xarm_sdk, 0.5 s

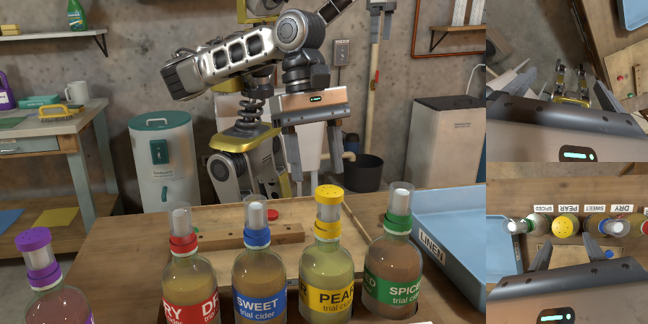R 499 -561 292, 24 -17 -95, -60 -80 -1, 58. L 383 128 427, 0 0 -100, 0 -100 0, 110. Base. Camera 717 -1050 529, -55 74 -38, 82 57 -5
right.set_servo_cartesian([498.8, -560.6, 292.1, -179.6, -17.4, -36.9])
right.set_gripper_position(450)
left.set_servo_cartesian([382.8, 128.0, 427.0, -180.0, 0.0, 0.0])
left.set_gripper_position(850)
base.move(0.0, 0.0, 0.0)

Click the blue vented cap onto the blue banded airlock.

right.set_servo_cartesian([392.3, -551.9, 242.5, -179.6, -16.8, -40.4])
left.set_servo_cartesian([382.5, 127.8, 427.0, -180.0, 0.0, 0.0])
base.move(-0.2, 0.0, 0.0)
